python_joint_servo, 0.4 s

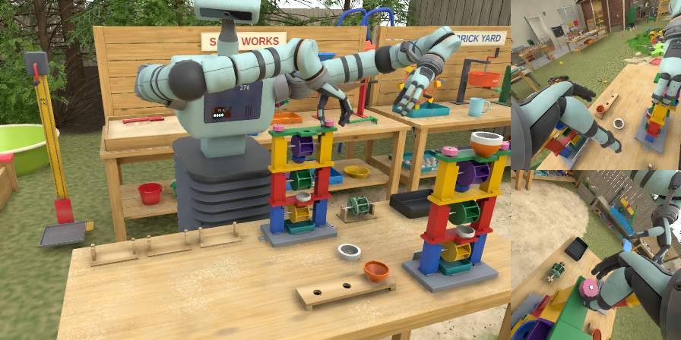R joints 109 20 -64 93 109 -74 39, 388 191 330, 0 1 -100, 17 99 1, 41, tips 5 13 104, 18 66 106, 3 67 105. L joints 68 98 -42 93 163 -85 17, 476 331 382, -27 -42 -87, -84 54 0, 81, tips 13 10 103, 18 -89 104, 3 -90 105. Torso joints 198. Base. Camera 1275 -372 594, -87 34 -37, 36 93 1
right.servo_j([1.903, 0.358, -1.120, 1.617, 1.898, -1.292, 0.677])
right.gripper.move(0.041)
right.move_thumb(0.005, 0.013, 0.104)
right.move_index(0.018, 0.066, 0.106)
right.move_middle(0.003, 0.067, 0.105)
left.servo_j([1.188, 1.709, -0.736, 1.622, 2.840, -1.486, 0.290])
left.gripper.move(0.081)
left.move_thumb(0.013, 0.010, 0.103)
left.move_index(0.018, -0.089, 0.104)
left.move_middle(0.003, -0.090, 0.105)
torso.move(0.198)
base.move(0.000, 0.000, 0.000)

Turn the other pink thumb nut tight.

right.servo_j([1.899, 0.243, -1.083, 1.482, 1.973, -1.314, 0.473])
right.gripper.move(0.046)
right.move_thumb(0.013, 0.008, 0.105)
right.move_middle(0.003, 0.066, 0.105)
left.servo_j([1.188, 1.704, -0.738, 1.611, 2.840, -1.491, 0.286])
